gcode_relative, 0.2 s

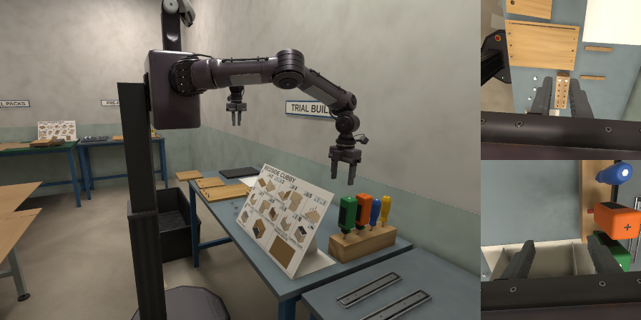R 595 -388 259, 0 0 -100, 3 -100 0, 70. L 448 289 413, 0 0 -100, 100 0 0, 22. Base. Camera -117 -1044 556, 39 89 -24, 91 -40 0

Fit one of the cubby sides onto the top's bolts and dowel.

T1 G91 G1 X0.4 Y-0.4 Z-0.4
T2 G91 G1 X0.0 Y-0.5 Z0.1
M100 (base) -4.4 47.4 0.0
